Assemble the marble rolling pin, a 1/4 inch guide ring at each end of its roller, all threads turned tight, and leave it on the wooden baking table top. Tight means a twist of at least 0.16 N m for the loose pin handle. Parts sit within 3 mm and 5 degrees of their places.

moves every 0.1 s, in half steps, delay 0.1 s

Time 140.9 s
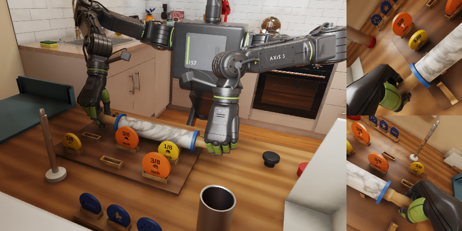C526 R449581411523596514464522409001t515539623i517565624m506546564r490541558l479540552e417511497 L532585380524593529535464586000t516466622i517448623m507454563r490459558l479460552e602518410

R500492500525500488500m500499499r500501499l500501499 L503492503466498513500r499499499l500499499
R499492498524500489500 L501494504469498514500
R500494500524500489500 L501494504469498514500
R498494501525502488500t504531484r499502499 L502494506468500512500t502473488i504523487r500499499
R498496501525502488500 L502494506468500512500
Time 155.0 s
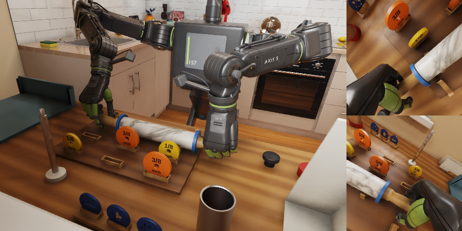C526 R450581410518598500465507407018t515525624i515572625m507544574r490540566l479539559e415512501 L533582381535575556527434570017t515476624i515432625m506457573r490460566l479461559e589517409

Rt500504500 Lt500497501i500501500
Rt500504500 Lt500497500
Rt500504500 L503498503t500496500
Rt499503500 Lt500495500
Rt499503500
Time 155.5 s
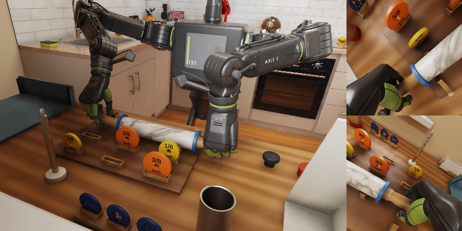C526 R450581410518598500465507407012t516531624i515572625m507544574r490540566l479539559e415512501 L533582381535575556527434570012t515472624i515433626m506457573r490460566l479461559e589517409

Rt500503500 Lt500496500
Rt500504500 Lt500495500
hold
Rt500504500 Lt500495500
Rt501505498i501493499 Lt500494498i501508498
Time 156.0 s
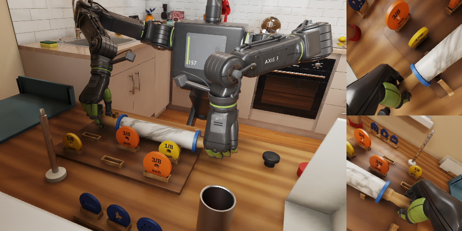C526 R450581410518598500465507407008t515535624i515572625m507544574r490540566l479539559e415512500 L533582381535575556527434570005t516465625i515433626m506457574r490460566l479461559e589517409

Rt502518493i502480495m500500498r500501498l500500498 Lt501482493i503521493m500500498r500500498l500499498
Rt503529486i504469489m500500497r500500497 Lt503471485i505532486m500500497r500500497l501500497
Rt504531484i505468487m500500497r500500497l501500497 Lt504468484i506533485m500500497r500500497l501500497
Rt503524489i504477492m500500497r500500497 Li505530486m500500497r500500497l501499498
Rt503525488m500500497r500500497l501501498 L503496501498500501500m500500497r500500497l500500498
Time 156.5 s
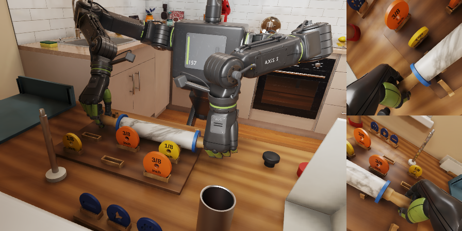C526 R449581410518598501465507407003t515538624i515567624m507544570r490540563l479540557e415512500 L533583381535575556527434570000t516462623i516439624m506456569r490460563l479461556e589517409

R503492501502500499500t503527487i504475491m500500497r500500497l500500498 L503494501496500501500m500500497r500500497l500500498
R503492501506500498500t504530484i505472489m500500497r500500497l500500498 L503492501491498504500m500500497r500500497l500500498
R502490499509502495500t503527487i504475491m500500497r500501497l500500498 L503492501485498506500
R501490502514502492500t502520491i502482494m500500497l500501498 L503490501478500509500m500500498r500499497l500499498
R500488500521500492500t502523489i502479492r500501498l500501498 L501488502472500511500
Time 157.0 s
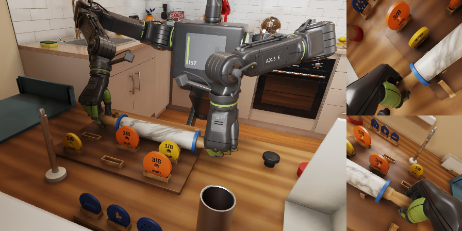C526 R450582410519598505465512407002t515539623i516566624m507546565r490540559l479540553e416512499 L533583381534578552528439574000t516460623i516439624m506455564r490460559l479460553e592516410

R500490500522500491500t503527487i504476491r500501498 L501490504468498512500
R500492500524500491500t504530484i505474489l500501499 L503492503466498513500
R500494500524500491500i505474490r500502499 L503492503464500514500t503472486r500499499l500499499
R499494498524500491500 L503492503464500514500e530482510
R500494500526500490500t504529485 L501494504466498513500
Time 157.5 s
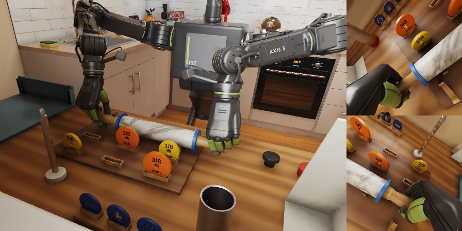C526 R450581411527593526467534412001t516539623i522564624m507546562r490542556l478542551e419512492 L533582381524593527533466588000t516460623i516440624m506455563r490459557l478459551e603512412

R500492500525502488500 L501494504466498513500r499498499
R500494500523502487500 L504494505464498514500
R500494500521500488500t505530484i493474488 L502494506466500513500
R500494500512500493500 L501494504479500508500
hold
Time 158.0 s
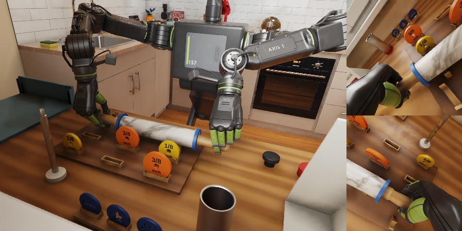C526 R450580411534581547470557423001t517539623i527564625m507546562r490543556l478542551e424514483 L533583380513599497535498594000t516460623i516440624m506455563r490457556l478458551e609510414

Rt506530485i493473487
R501494504499500496500 L499494503
Rt507531483i496473487
Ri501476489
hold
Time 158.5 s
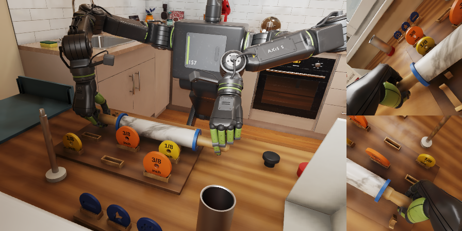C526 R450580411535580549471559424001t518539623i517564624m507546562r490543556l478542551e424515482 L533583380512599494535501594000t516460623i516440624m506455563r489457556l478458551e610511414

Rt506530485i504477491
hold
Rt504520491i503485495 Lt502481492i503518493
R503494503t501505498i501496499m500500501 L501494504t501495499i501505499
R503494503499500503500t500499500i500501500 L503494503502500499500t500501500i500499500
R503494503494500502500t500497500i499503500 L503494501507500497500t500503500i500497500
R503494503489500504500t500491500i500505500m500499501r500500501l500500501 L502494499513500495500t500508500i500495500m500500501r500501501l500500501
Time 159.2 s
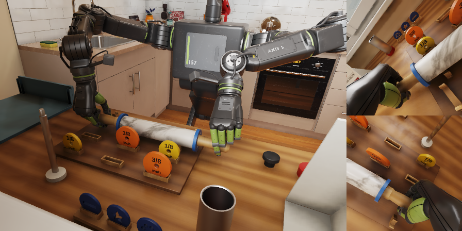C526 R450580412535580548472558424004t518538623i515567625m507547562r490543556l478542551e424515482 L533583380512599495535500594002t516463624i516438625m506455563r489457556l478458551e610511414

R501496504481502507500t499480500i500510500m500499505r500498504l501498503 L502494499522500491500t500516500i500488500m500499504r500502504l500501504e482492498
R501498504476502509500t498484501i500510500m500499506r500499503l501497504 L503498501532500488500t500518500i500486500m500500506r500501503l500501503
R500500504470500511500t498491501m499500506r500498506l501498506e483484539 L502500499541500484500t500511500i500491500m500500506r500501506l501502505
R501500502464500514500i500499500m499499505 L501502497547500482500t500503500i500501500m500501505l501500503
R503500503464502512500t499500500i500494500m500499504r499500504 L499502498547502482500t500499500m500501504r500500504l500499503
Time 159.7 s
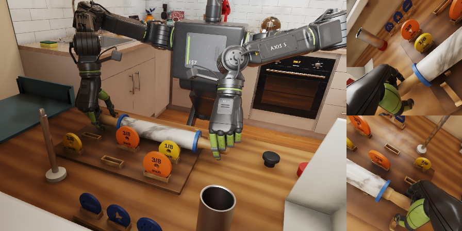C526 R450580411529590532468541415029t516519624i515581625m507545569r490541560l479539556e420512490 L534582380521596519534475591030t516483624i515421625m506455569r490459560l478460555e605510413

R504500505466502511500m500499504r500500502l500500502 L500502500545502483500i500504500m500501503r500500502l500500502
R503500503469500510500r500500502 L500502500537500486500m500501502r500500502
R503500503477500507500 L501500502529500491500
R503500503485500506500r500500501 L503500501521500494500m500500501r500501501l501500501
R503500503491500504500t500504500i500495500 L503500501513500495500t499496500i499504500r500501501l501501501
